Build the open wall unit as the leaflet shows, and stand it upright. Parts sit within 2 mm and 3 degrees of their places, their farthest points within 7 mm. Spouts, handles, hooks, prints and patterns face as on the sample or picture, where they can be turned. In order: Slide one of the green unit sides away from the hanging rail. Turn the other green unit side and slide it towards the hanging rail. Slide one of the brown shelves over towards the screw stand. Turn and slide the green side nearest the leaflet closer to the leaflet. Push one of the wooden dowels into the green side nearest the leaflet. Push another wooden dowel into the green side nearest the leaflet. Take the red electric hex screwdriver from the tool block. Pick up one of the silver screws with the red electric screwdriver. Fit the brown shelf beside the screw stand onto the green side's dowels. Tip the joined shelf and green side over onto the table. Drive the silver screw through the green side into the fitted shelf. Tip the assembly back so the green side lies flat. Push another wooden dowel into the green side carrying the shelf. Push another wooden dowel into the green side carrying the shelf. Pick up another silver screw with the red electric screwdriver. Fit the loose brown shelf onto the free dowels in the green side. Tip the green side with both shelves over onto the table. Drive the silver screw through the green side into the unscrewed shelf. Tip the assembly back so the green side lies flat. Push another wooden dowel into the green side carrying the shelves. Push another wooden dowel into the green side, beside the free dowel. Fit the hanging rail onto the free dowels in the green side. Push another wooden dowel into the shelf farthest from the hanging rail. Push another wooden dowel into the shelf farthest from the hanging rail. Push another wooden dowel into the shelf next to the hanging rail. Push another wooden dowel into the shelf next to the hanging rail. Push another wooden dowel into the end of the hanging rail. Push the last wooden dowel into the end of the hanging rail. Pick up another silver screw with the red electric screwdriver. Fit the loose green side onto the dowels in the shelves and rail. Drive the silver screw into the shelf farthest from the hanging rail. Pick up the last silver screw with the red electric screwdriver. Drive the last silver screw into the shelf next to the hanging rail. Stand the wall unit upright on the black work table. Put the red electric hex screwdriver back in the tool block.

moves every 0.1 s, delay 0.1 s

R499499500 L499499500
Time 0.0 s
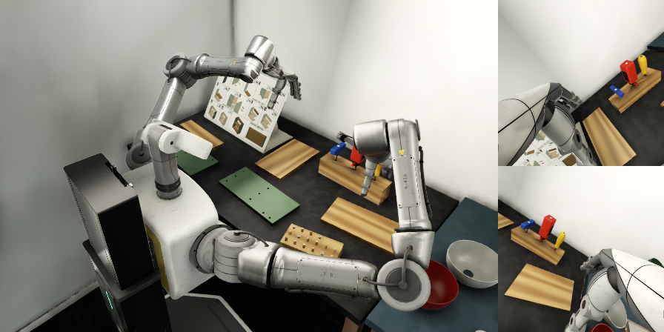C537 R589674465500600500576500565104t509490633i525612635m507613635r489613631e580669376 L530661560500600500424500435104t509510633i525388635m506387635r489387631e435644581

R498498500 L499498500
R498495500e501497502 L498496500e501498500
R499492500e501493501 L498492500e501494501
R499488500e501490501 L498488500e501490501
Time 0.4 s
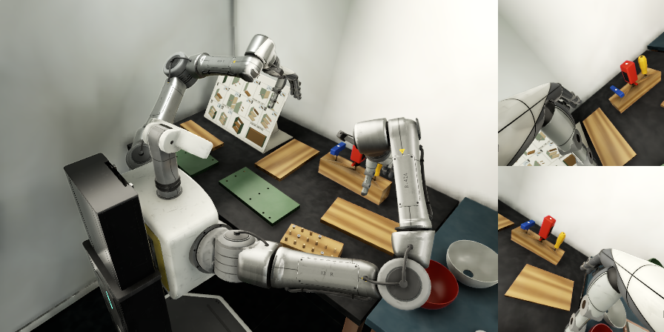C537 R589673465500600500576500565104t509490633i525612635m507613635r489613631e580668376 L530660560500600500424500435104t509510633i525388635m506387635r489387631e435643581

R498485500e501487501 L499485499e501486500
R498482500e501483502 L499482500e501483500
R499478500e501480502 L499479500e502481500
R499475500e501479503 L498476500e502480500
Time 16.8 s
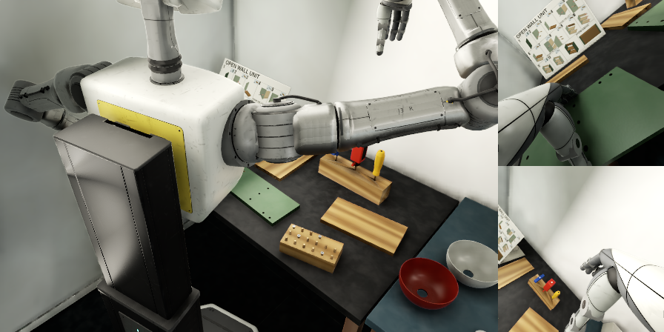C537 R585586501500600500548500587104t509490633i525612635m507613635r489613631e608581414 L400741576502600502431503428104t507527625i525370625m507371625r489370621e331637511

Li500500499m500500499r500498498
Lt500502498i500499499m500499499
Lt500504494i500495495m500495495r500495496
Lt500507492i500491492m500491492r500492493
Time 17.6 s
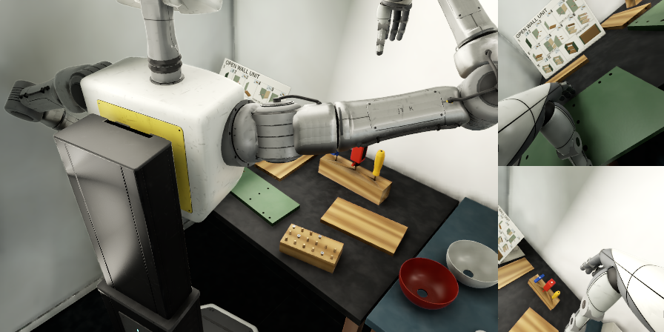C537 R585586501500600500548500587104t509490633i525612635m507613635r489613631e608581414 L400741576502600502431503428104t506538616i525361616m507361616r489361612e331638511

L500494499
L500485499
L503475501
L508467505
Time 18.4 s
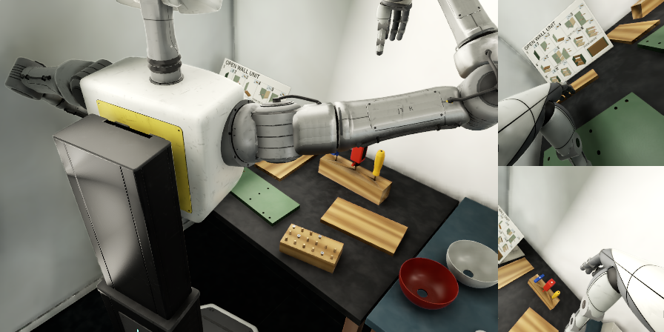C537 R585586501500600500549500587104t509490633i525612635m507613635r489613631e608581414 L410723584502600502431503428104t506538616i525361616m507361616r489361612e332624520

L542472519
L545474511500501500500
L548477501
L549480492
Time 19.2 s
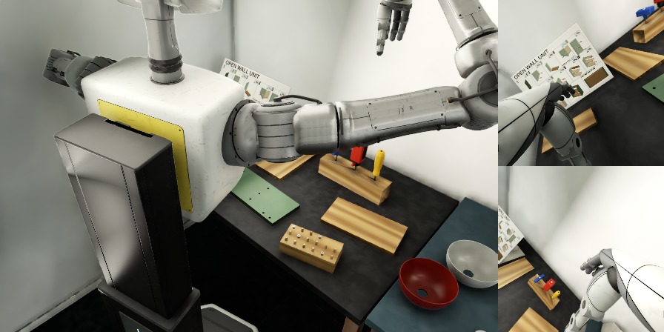C537 R585586501500600500548500587104t509490633i525612635m507613635r489613631e608581414 L450706584502600502430502429104t506538616i525361616m507361616r489361612e351624540

L543499466e527525510
L541502465500501499500e529527508
L539507464
L537512462500502500500
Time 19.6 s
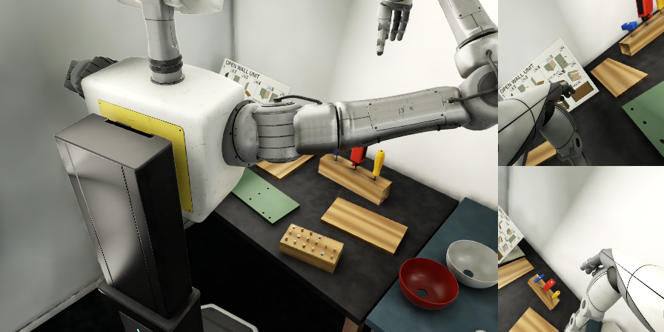C537 R585586501500600500548500587104t509490633i525612635m507613635r489613631e608581414 L469706570502600502429503430104t506538616i525361616m507361616r489361612e362634544

L534516461
L532519460500501500500e533534495
L530521460500501500500e532533493
L528523461e531533489
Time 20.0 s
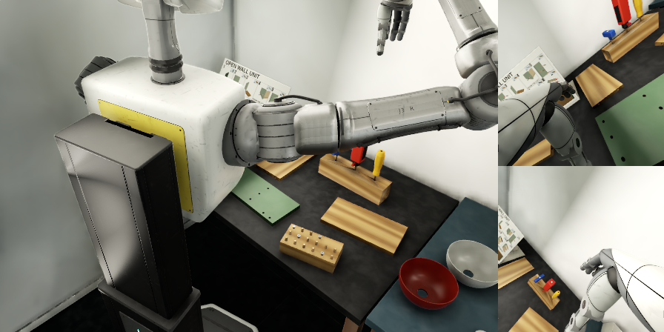C537 R585586501500600500548500587104t509490633i525612635m507613635r489613631e608581414 L487715551502600502428503431104t506538616i525361616m507361616r489361612e379653542

L525524461500501500500e529532486
L523523464500501500500e527529485
L519519470e523524486
L514514477500501499500e517516490
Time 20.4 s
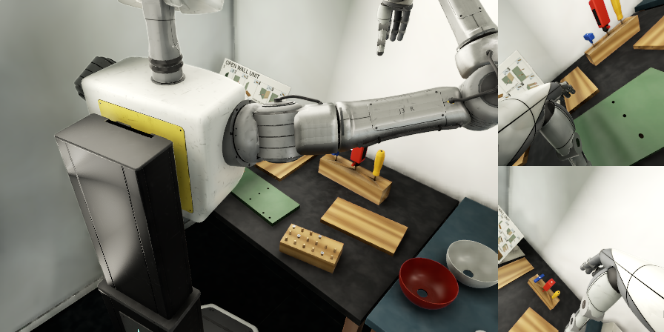C537 R585586501500600500548500587104t509490633i525612635m507613635r489613631e608581414 L496724537501600502427502432104t506538616i525361616m507361616r489361612e389664538

L510510484e512511493
L507506489e509508494
L503504492
L502503494500501500500
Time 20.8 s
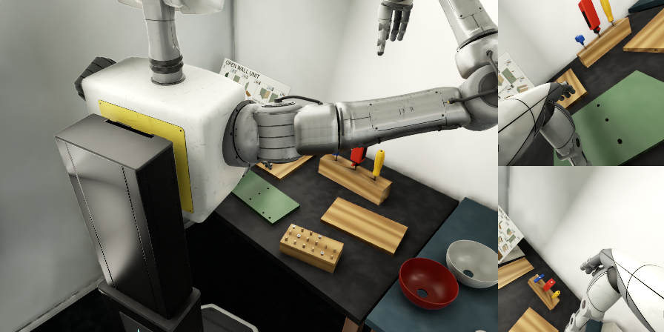C537 R585586501500600500548500587104t509490633i525612635m507613635r489613631e608581414 L501728531502600502427503432104t506538616i525361616m507361616r489361612e395669534

L501502496
hold
hold
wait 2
L499499500
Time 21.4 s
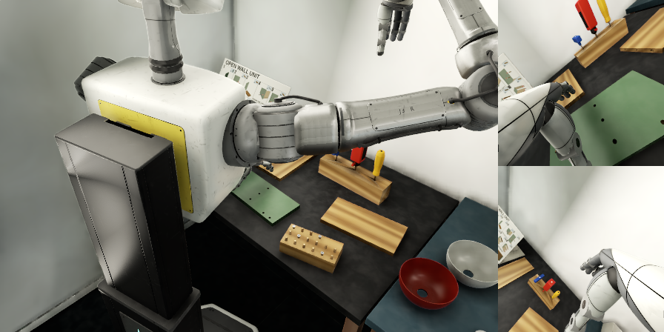C537 R585586501500600500548500587104t509490633i525612635m507613635r489613631e608581414 L502729530502600502426503433104t506538616i525361616m507361616r489361612e396671533

L498499501
hold
hold
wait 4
L500508499
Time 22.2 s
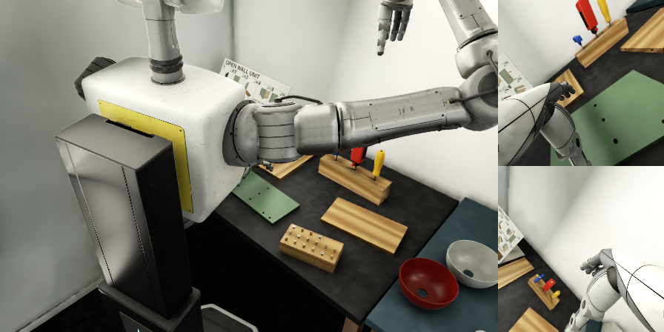C537 R585586501500600500548500587104t509490633i525612635m507613635r489613631e608581414 L502729530502600502426503433104t506538616i525361616m507361616r489361612e395670533

L502516499
L501519499
L500519499
L499516500
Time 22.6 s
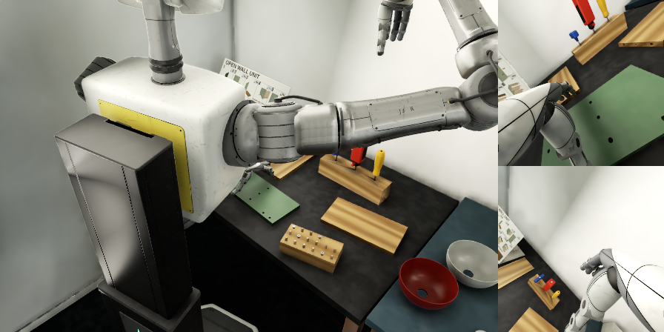C537 R585586501500600500548500587104t509490633i525612635m507613635r489613631e608581414 L502736530502600502426503433104t506538616i525361616m507361616r489361612e396673531

L499511500
L499507499e501499501
L499505499e502499502
Le501500501
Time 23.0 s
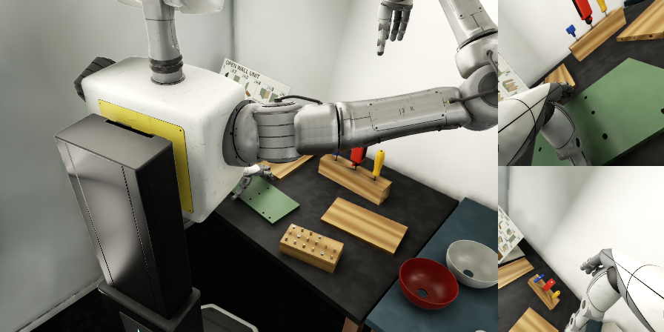C537 R585586501500600500548500587104t509490633i525612635m507613635r489613631e608581414 L502741530502600502426503433104t506538616i525361616m507361616r489361612e397674529

hold
hold
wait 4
Lt500496502i500505504m500504503r500504503
Lt501494506i500508507m500507507r500507506
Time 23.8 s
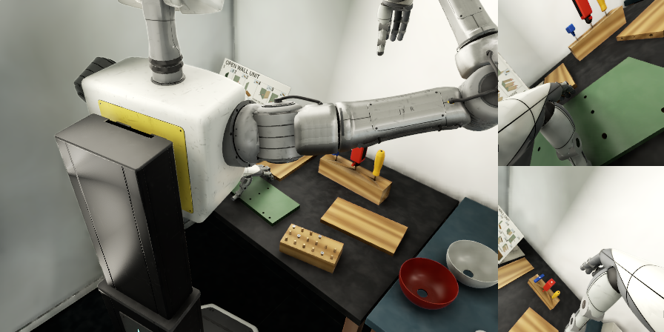C537 R585586501500600500548500587104t509490633i525612635m507613635r489613631e608581414 L502741530502600502426503433104t506538616i525361616m507361617r489361612e397674529

Lt501491509i500510509m500510509r500510508
Lt501492507i500511508m500511508r500510509
Lt500502499i500511508m500511508r500511508
L499500500499500500500t500498501i500503501m500501500r500501500
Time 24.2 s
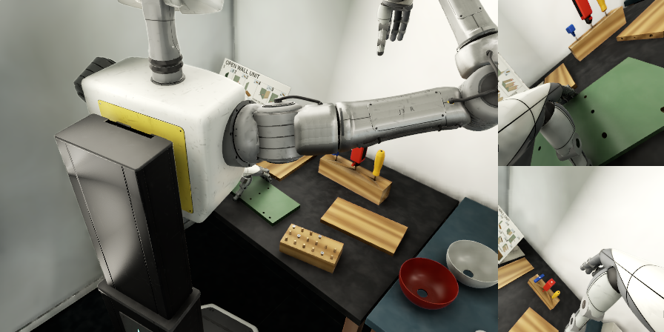C537 R585586501500600500548500587104t509490633i525612635m507613635r489613631e608581414 L503741530502600502426503433104t506531623i525371625m507372626r489372622e397674529

Lt500492505i500502500r500501500
Lt500488507i500502499m500498497
Lt500490505i499501500m500501499r500499500
Lt500492504i499504502m500503501r500502501
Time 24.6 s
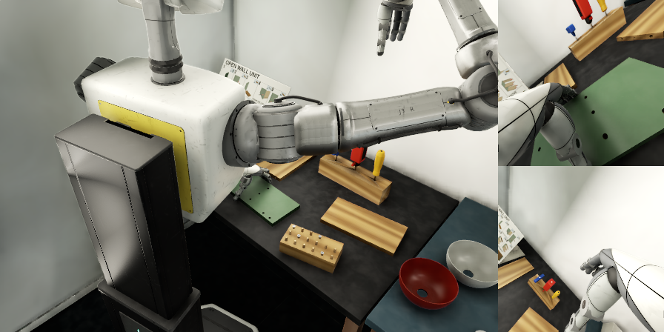C537 R585586501500600500548500587104t509490633i525612635m507613635r489613631e608581414 L502741530502600501426502433104t506529625i525372625m507372625r489372622e397674529

L497500500500502500500t499494503m500504502r500503501
L494500502500504499500t499494503
L490500504500507499500t499495502i500506503
L485500506500511500500t499495502
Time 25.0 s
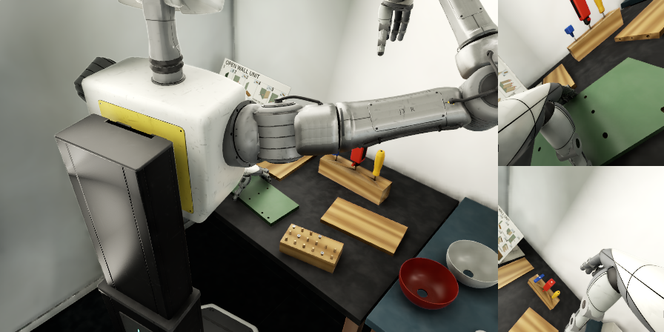C537 R586586501500600500549500587104t509490633i525612635m507613635r489613631e608581414 L501741530502600501422502437104t507528625i525371625m507372626r488372622e394672531

L482500508500514499500t499495502
L480500509500515499500t498495502i500505502
L480500509500516500500t498495502
L480500510500517500500t498495502
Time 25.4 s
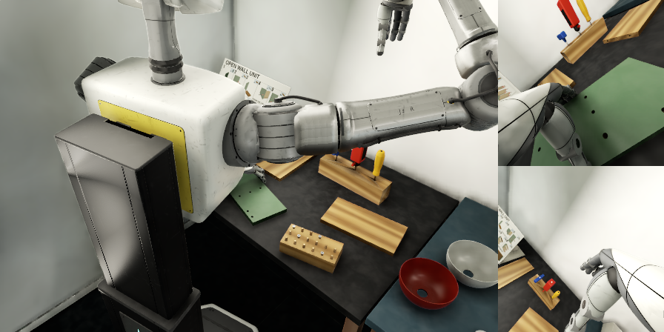C537 R585586501500600500548500587104t509490633i525612635m507613635r489613631e608581414 L494741533502600501412503453104t507528625i525372625m507372626r489372622e388666535

L480500510499516500500t498495502i500504502r500503501
L480500509499516500500t498495502
L480500509500517500500t498496502
L480500510500517500500t498496502m500504501
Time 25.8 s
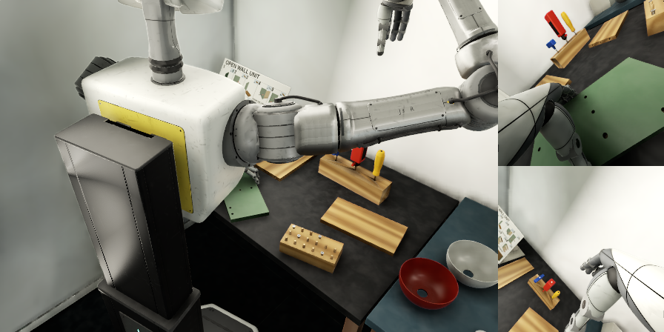C537 R585586501500600500548500587104t509490633i525612635m507613635r489613631e608581414 L486741537503600500403503475104t507528625i525372625m507372626r488373622e382656541

L481500509499516500500t498496502
L481500508499516500500t497496502
L482501508500517500500t497496501
L483501509500517500500t497496501
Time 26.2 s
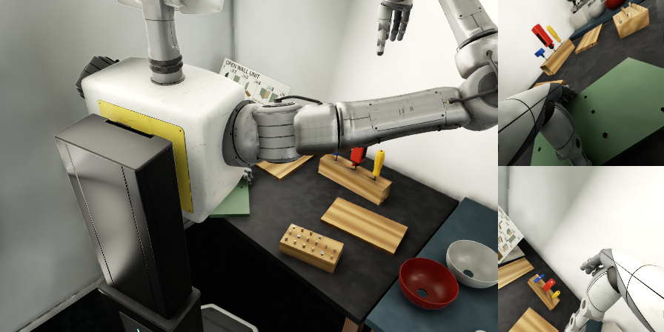C537 R585586501500600500548500587104t509490633i525612635m507613635r489613631e608581414 L479741540502600500400502500104t507528625i525371625m506372626r488372622e379645548

L483501509499516500500t497496501
L483500508499516500500t497496501
L484500507500517500500t497497501
L487500507500517500500t496498501
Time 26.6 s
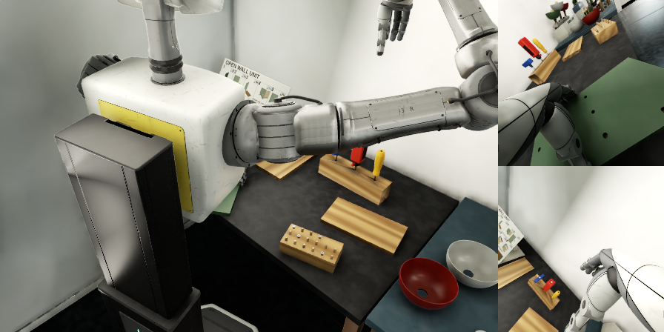C537 R585586501500600500548500587104t509490633i525612635m507613635r489613631e608581414 L472741544502600499403503524104t507527625i525371625m506372626r488373622e382634554

L490500507500517500500t496498501r501504502
L492500508499517500500t496497501
L494501509499517500500t497496501
L496501511500517500500t497496501i500503501e527490507
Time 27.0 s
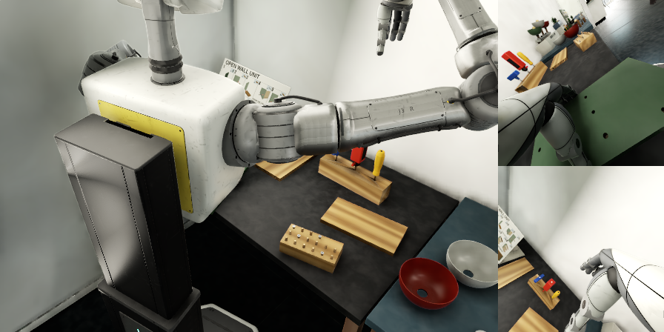C537 R585586501500600500548500587104t509490633i525612635m507613635r489613631e608581414 L468741547502600499411503546104t506529625i525372625m506373626r489373623e391625559

L496500512500515500500t497496501
L496500512499513501500t496497501
L497500511499511501500t496497501i500504502r500504502
L498500508500509500500t496497501
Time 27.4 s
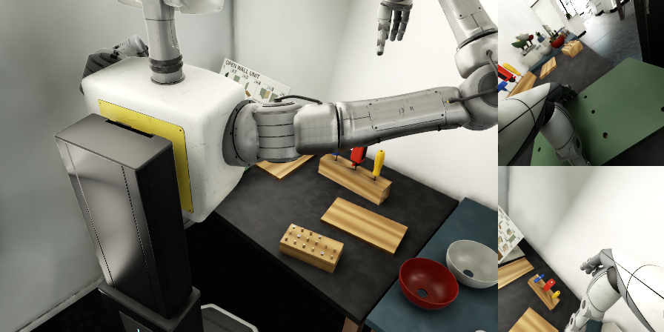C537 R585586501500600500548500587104t509490633i525612635m507613635r489613631e608581414 L467741552501600498423503563104t507528625i525372625m506372626r489373623e400621562

L498500506500506500500t496496501
L498500504500504500500t496496501
L498500503500503500500t496497501
Lt496497501m501505502r500505502
